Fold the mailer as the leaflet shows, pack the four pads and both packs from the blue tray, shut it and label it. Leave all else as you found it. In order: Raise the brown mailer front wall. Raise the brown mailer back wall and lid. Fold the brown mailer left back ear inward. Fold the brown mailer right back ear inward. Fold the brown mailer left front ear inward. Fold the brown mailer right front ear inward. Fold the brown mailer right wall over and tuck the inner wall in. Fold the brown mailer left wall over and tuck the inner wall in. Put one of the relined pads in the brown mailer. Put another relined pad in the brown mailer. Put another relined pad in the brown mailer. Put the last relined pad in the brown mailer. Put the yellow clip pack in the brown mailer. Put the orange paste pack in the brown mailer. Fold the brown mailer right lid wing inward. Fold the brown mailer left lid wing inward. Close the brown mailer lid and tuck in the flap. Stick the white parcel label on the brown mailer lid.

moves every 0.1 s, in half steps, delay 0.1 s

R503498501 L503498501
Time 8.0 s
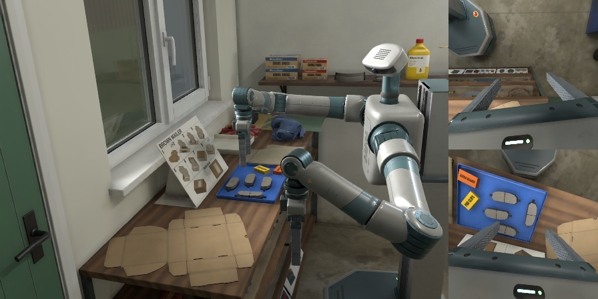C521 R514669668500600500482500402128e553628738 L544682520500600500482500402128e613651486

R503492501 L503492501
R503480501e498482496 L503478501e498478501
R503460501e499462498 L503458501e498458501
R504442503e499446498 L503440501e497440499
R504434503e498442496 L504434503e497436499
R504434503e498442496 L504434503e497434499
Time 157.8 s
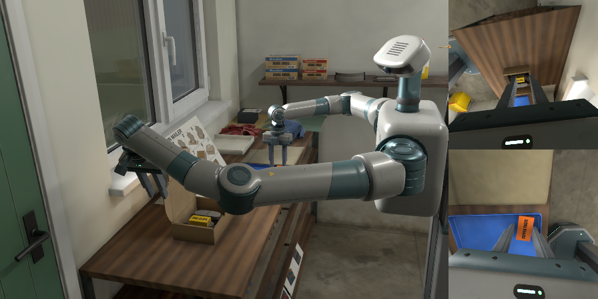C521 R552704720500600500588500453048e638630727 L443649553514591540405500532035e504615486

R507512497
R509512496
hold
hold
hold
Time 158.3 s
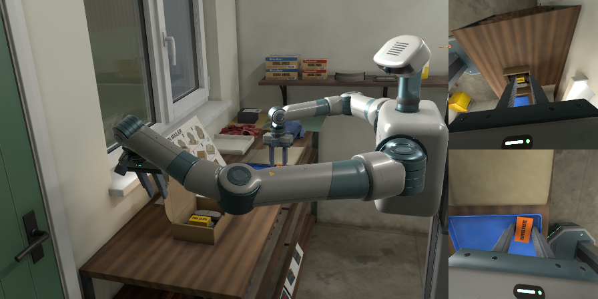C521 R553706720500600500588500453048e638631727 L443649553514591540405500532035e504615486

hold
R501498497500500500460
R501498497500500500460
R501498497500500500460
hold
hold
R502498499500500500461
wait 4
R497476493500504500500
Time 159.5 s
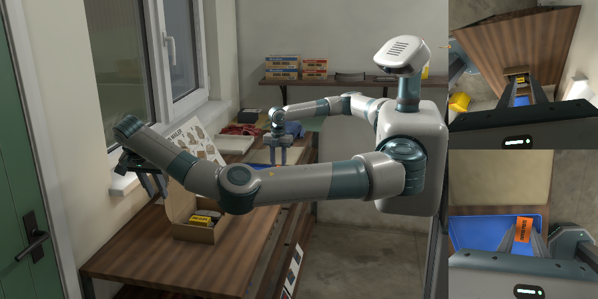C521 R553706720500600500588500453038e638631727 L443649553514591540405500532035e504615486

R490440483500510500500
R478416468500522500500
R467414454500534500500e454480497
R459430442500544500500
R450442433500548500500
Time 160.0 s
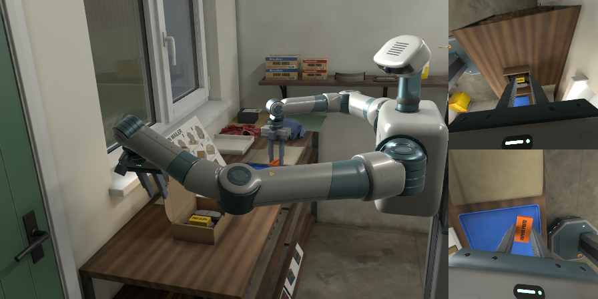C521 R549694715500600500582500442038e635628727 L443649553514591540405500532035e504615486

R444454423500548500500
R436466411500548500500
R428478399500548500500
R419488390500548500500
R417494386500548500500e381510459
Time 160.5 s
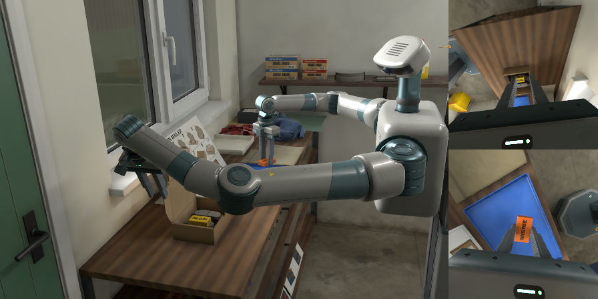C521 R536687699500600500557500418038e620628724 L443649553514591540405500533035e504615486

R415496385500548500500e380508453
R415496385500548500500
R417496385498548501500
R416496383499548503500
R417496385501548502500
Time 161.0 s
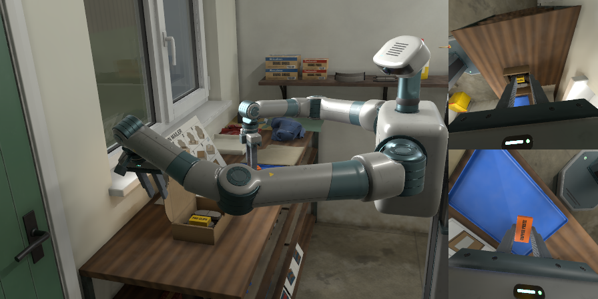C521 R519686676500600500526500404038e596630715 L443649553514591540405500532035e504615486

R415496385501548502500
R415496385500546500500e390504413
R417496385498546501500e398498411
R417496385499546503500
R417496385501546502500
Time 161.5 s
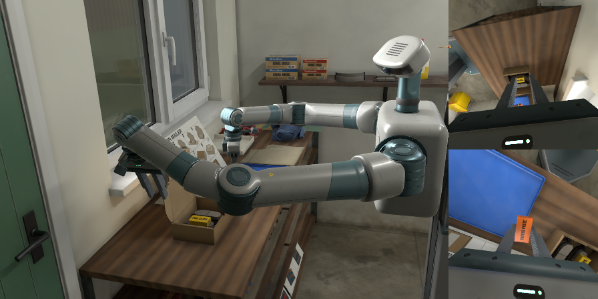C521 R501686653501600500493500400038e574631699 L443649553514591540405500532035e504615486

R418498384501542502500
R420500383501534502500
R426502380501522502500
R429504379499512503500
R433506377e434492374
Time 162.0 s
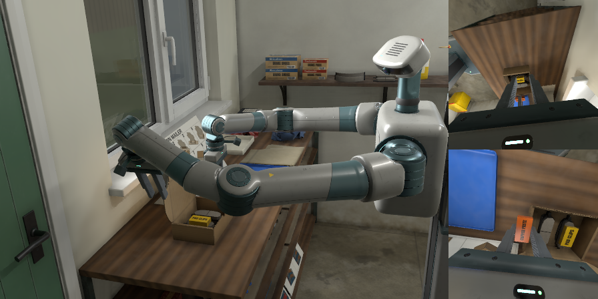C521 R484686629501600500468500405038e556630677 L443649552514591540405500532035e504615486

R447506397
R467502434
hold
hold
hold
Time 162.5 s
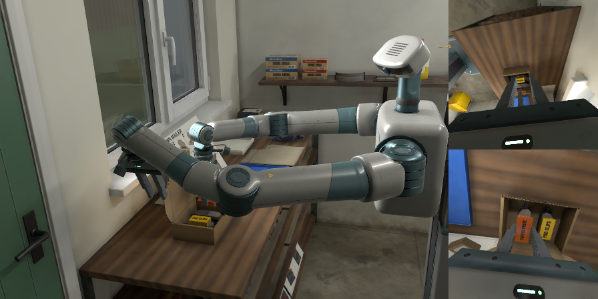C521 R475687612500600500467500406038e547629659 L443649552514590540405500532035e504615486

R504498503500500500500
R503504501
R504528498
R504554500
R504560500
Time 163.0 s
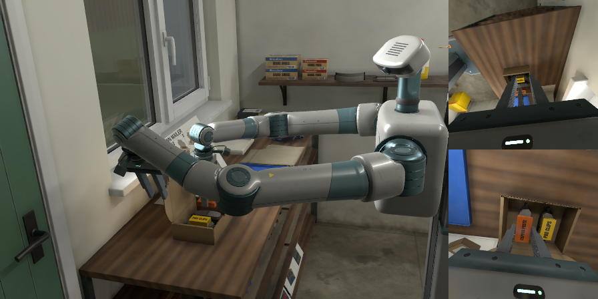C521 R475689612500600500467500406038e547630659 L443649552514590540405500532035e504615486

R503548501
R503526501
R503510501
hold
hold
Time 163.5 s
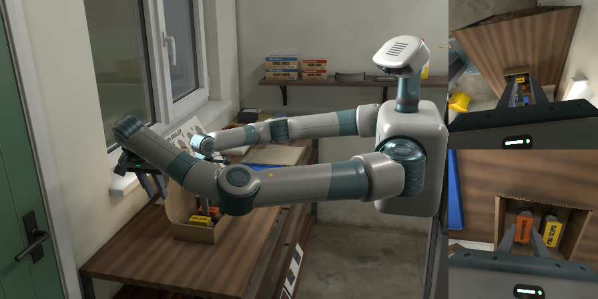C521 R475697612500600500467500406038e547635659 L443649552514590540405500532035e504615486

hold
hold
R504500503
R504500505
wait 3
R504500503500500500514
hold
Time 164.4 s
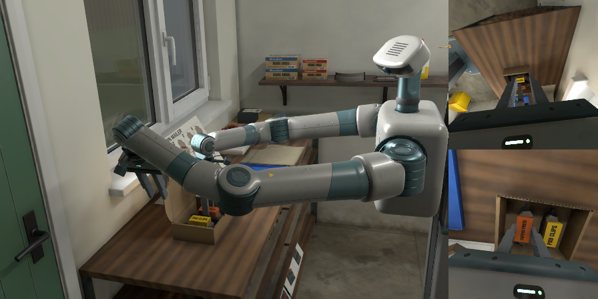C521 R475697613500600500467500405038e548635659 L443649552514590540405500532035e504615486

hold
hold
R503490501
R504452503500498500500
R504414509499492503500
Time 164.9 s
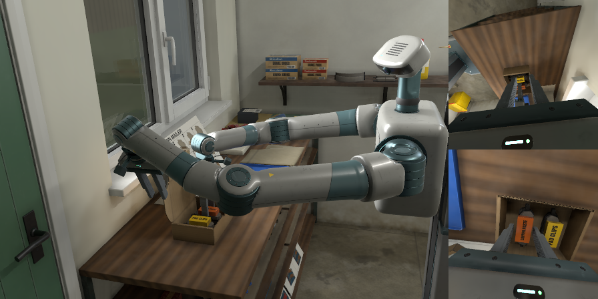C521 R476697613500600500467500405052e548635659 L443649552514590540405500533035e504615486

R508400527498480505500
R514416544497466508500e514456549
R518442556495458509500
R517460560495452509500
R517468560494452507500
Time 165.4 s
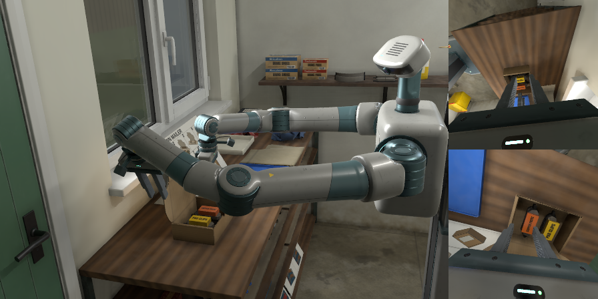C521 R477682620496600498485497401052e550627667 L443649552514590540405500533035e504615486

R517470560495452509500
R517470560495452509500
R517470560494452510500
R519470559495452509500
R517470560495452509500
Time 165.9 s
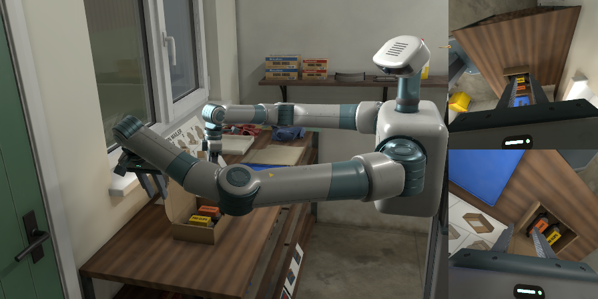C521 R480676632491599492520494402052e557626680 L443649552514590540405500532035e504615486

R514472558495452509500
R508472554494452510500
R498472547494452510500
R489470543494452510500 L503496507
R482470537495452509500 L504484540502500499500
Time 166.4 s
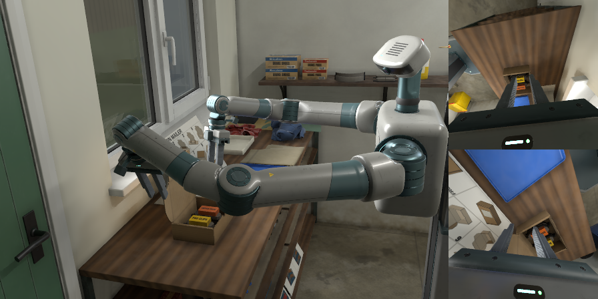C521 R482670643488598484552493415052e564625689 L443649553514590540405500532035e504615486

R476470533496452511500 L505472580504500498500
R472472531496452511500 L505460613505500497500
R471472532496452511500e485478483 L506460625505500497500e490460615
R469472532496454511500 L512472629505500497500
R470470530496454511500 L522488627504500498500
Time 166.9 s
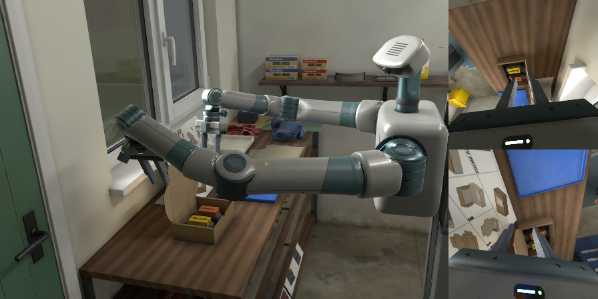C521 R476665650489597477578494438052e563622689 L443644570516589543405501533035e503611499

R469470528496452511500 L534500623
R471472523495454509500 L540504623
R475486503497468508500 L545504623
R481506478498482505500 L546500624
R483520459 L546500624e514492591
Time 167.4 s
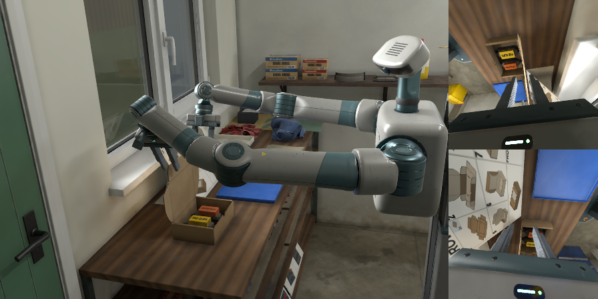C521 R470660654491595470593498464052e559617683 L449644596517588544406502533035e503610516

R483526450 L547498624e517486596
R484526448 L547498624
R485526450 L544496616
R489516463 L533496584
R497508479
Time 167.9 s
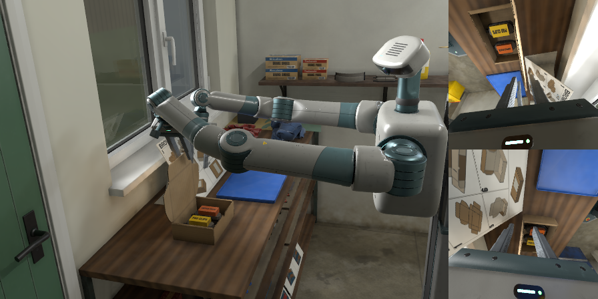C521 R466666645491595470594499465052e555620678 L458644621517588544406502533035e506608533

hold
L504498498
L503498496502500499500
R502498499
hold
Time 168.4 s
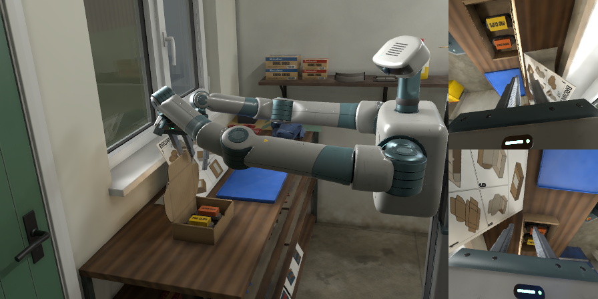C521 R465666643490595470594499465052e555621676 L459643624517588544405502533035e508607538

hold
R501498497500498500460
R501498497500496500460
R503498496500496500465
L507498497
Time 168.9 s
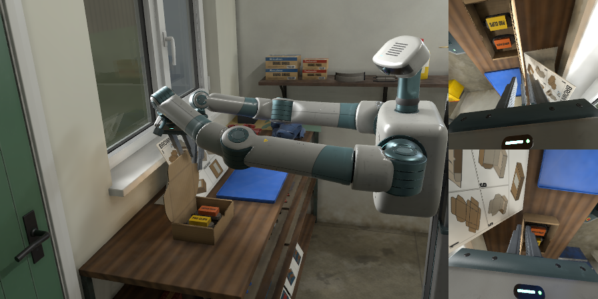C521 R465667643491595470594498466002e554621676 L459643625517588544406502533035e508607538

L522498496
L542498496
L556500496
L560502496
L557514495
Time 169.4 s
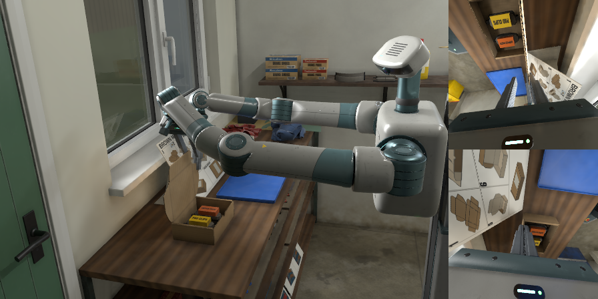C521 R465667643491595470594499467002e554621676 L465644624516588544405501532036e506610533

L557526493e491532462
L550540494
L543550493
L531556492
L525556492
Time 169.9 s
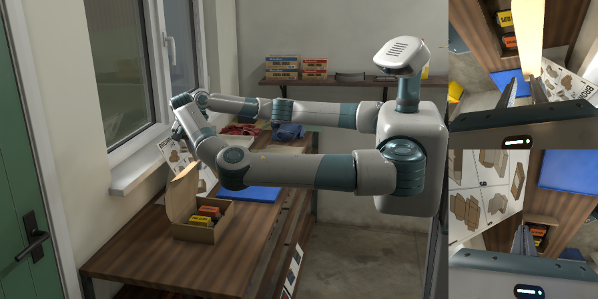C521 R466667643490595470595500468002e555621676 L473649623515588544405500532036e504617524

L518544496
L510520493
L501472479
L489426459
L469406430495498498500
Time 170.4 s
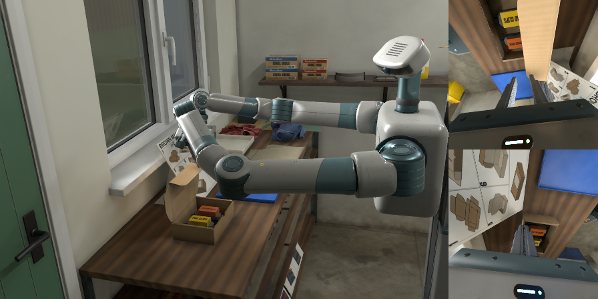C521 R465667643491595470595499467002e554621676 L476653621516588545406501533035e503622520

L453414410491496500500
L436442393488492503500
L425468383485492505500e502458462
L418488377483490506500e501462464
L414494375482490504500
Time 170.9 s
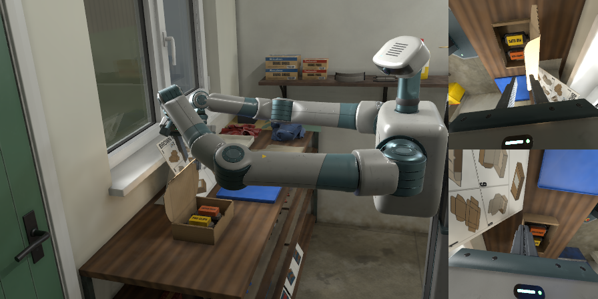C521 R465667643491595470594498467002e554621676 L464640602513591539404502529035e503611514

L415504376484490503500
L419516379485490505500
L427548393
L439572409493496503500
L460566439
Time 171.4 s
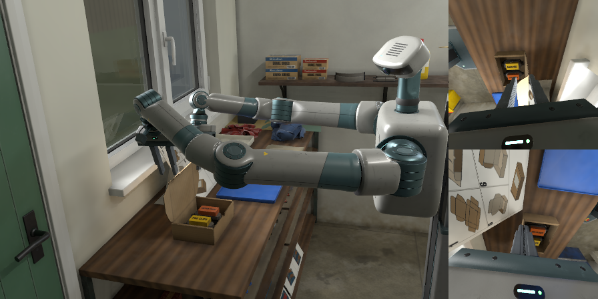C521 R465667643491595470594499467002e554621676 L447643579509595531403502523035e503607507

hold
hold
hold
hold
L504518505
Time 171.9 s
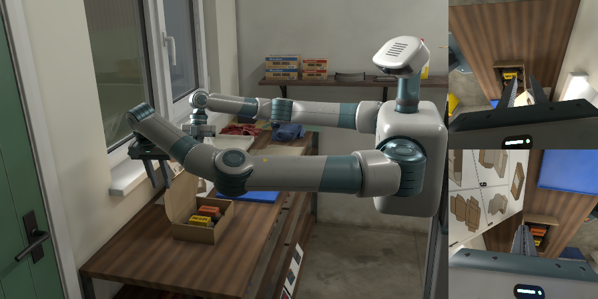C521 R465667643491595470594499467002e554621676 L443650573509595530403502522035e503611504

L507538510
L509558514e499528503
L508562516e500532504
L507562514
L509560514
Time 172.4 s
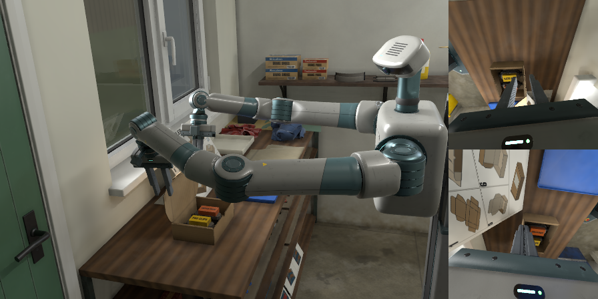C521 R465667643491595470594498467002e554620676 L443659575508595530403502522035e503615503

L507540510
L504522505
L503504501
hold
hold
hold
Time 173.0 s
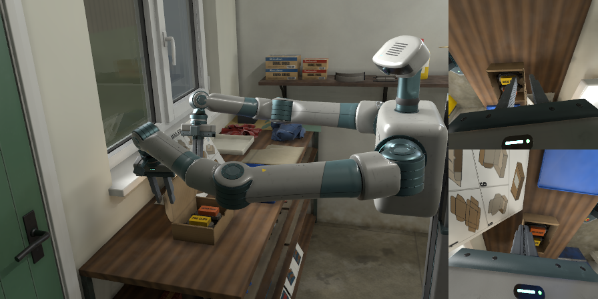C521 R465667643491595470594498467002e554620676 L444666577508595530403502522035e503620503

R503496496500506500500 L504498498500498500465
R505496496500510500500
hold
R505496497500508500500
R505496497500510500500 L506498499500496500500
R507496497500518500500 L509498500500490500500
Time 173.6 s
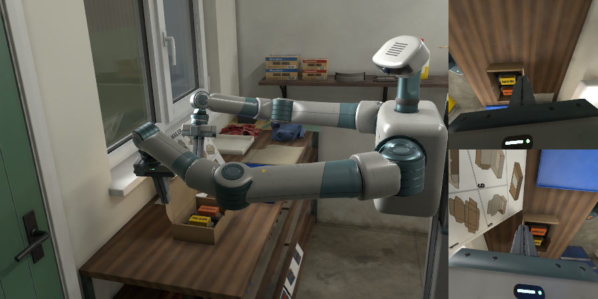C521 R465667643490595470593498463002e555621677 L444666577508595530402501521002e503620502

R511496495500524500500 L511498499500486500500
R511496495500528500500e510504515 L511498499500482500500
R512496492500532500500e510500517 L513498500500476500500
R512496492500536500500 L516498501500470500500
R513496490500540500500 L518498500499464498500
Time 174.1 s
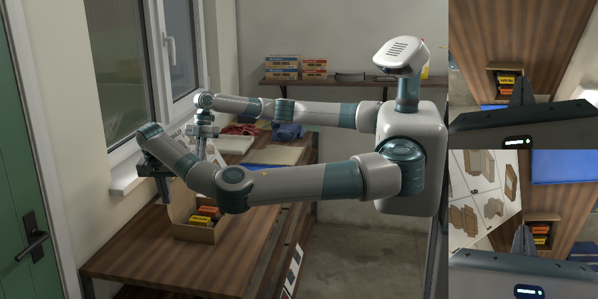C521 R467667642485595473586499449002e558622681 L445666577504595531401501511002e503621499

R513496490500542500500 L518498500499462498500
R513496490500540500500 L519498502500462500500
R513496490501540502500 L519498502500462500500
R513498490501538502500 L521498503501464502500
R510498489501538502500 L521498503501464502500
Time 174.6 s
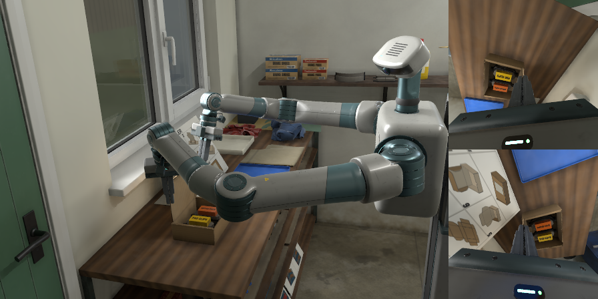C521 R469667640478595478569499428002e561623686 L447666577496595530401500485002e504623492

R510498489502538504500 L521498503502464504500e504504480
R512498488502540504500 L522498505502462504500e503500483
R514498487501542506500 L520500506504462505500
R514498487501542506500 L523500507504460505500
R514500487501540506500 L523500507505462506500
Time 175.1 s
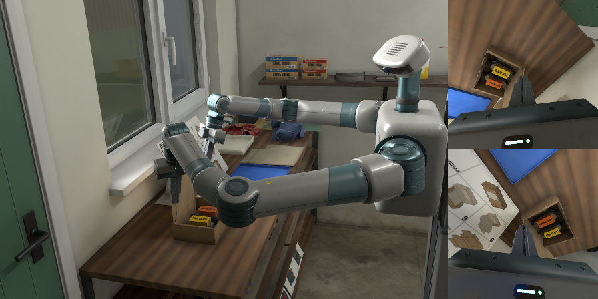C521 R471667637470594486547502412002e563624688 L451666577485595529409498459002e504624487

R514500487500538509500 L523500507505462506500
R514500487501538511500 L523502507506464508500
R514500487501538511500 L523502507507464510500
R514502487499538512500 L523502507509464509500
R513502485499540512500e494506492 L522504509509462509500
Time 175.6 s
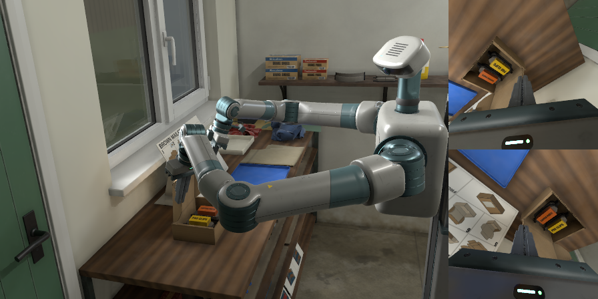C521 R474668634462592496522504403002e564626689 L455667578472592526424495436002e505626484

R513502485500540513500e494504492 L522504509511462508500
R511502486500542513500 L522504509511462510500
R511502486498540514500 L522504509511462510500
R511504486496540515500 L522506509514462511500
R511504486497540517500 L522506509514462511500
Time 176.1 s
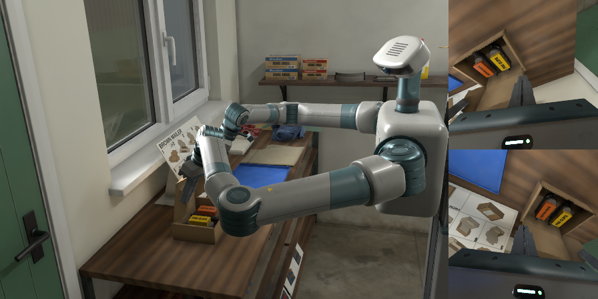C521 R476669631454588507494504400002e563628688 L459668579459589522444495417002e505628484

R511504486497540517500 L521506508515462513500
R513506485496538520500 L521508508515466513500e501522511
R514506487497534521500 L520510506516468515500
R514508487498532523500 L520510506517470516500
R515508489498530523500 L522512505518472516500
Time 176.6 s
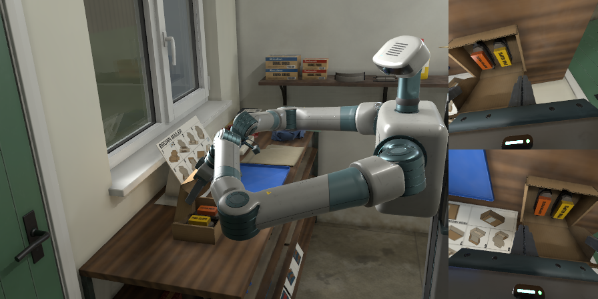C521 R478671627446582518468499405002e561632684 L462670581446582518467500405002e505632486

R517512490499526527500 L522516500518476520500
R520516491504518531500 L523520498517484527500
R524522495512504534500 L525526492514496533500
R526524499519494535500e520536515 L524528486509508538500
R527528501522490536500e524538518 L524532484508512540500
